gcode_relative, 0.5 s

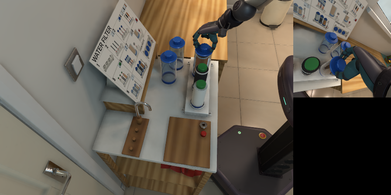R 431 -191 218, -1 -1 -100, 92 -40 0, 55, tips 15 12 124, 24 82 125, 6 81 125, -10 41 65, -21 40 59. Base. Camera 484 546 868, 19 -54 -82, -98 -20 -9

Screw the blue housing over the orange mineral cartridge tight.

G91 G1 X-1.1 Y-1.5 Z0.4 A0.2 B0.0 C41.0 S43.3
M100 (thumb) -0.1 6.6 0.0
M100 (index) 0.5 -8.0 0.3
M100 (middle) 0.0 -7.0 0.0
M100 (ring) 0.0 -1.0 0.7
M100 (little) 0.4 -0.5 1.1
